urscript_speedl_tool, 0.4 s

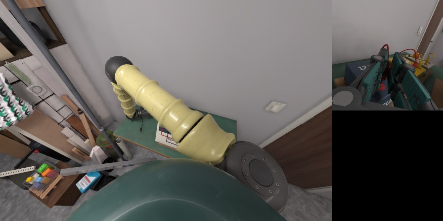R -60 693 630, 96 0 29, 29 0 -96, 12. Base. Head -34 49. Camera 815, 0 75 66, 100 0 0

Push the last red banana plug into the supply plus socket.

speedl(in_tool([-0.027, 0.002, -0.001, 0.00, 0.00, 0.00]), a=5)
rq_move(254)
set_base([0.000, 0.000, 0.000])
set_head([0.00, 0.00])
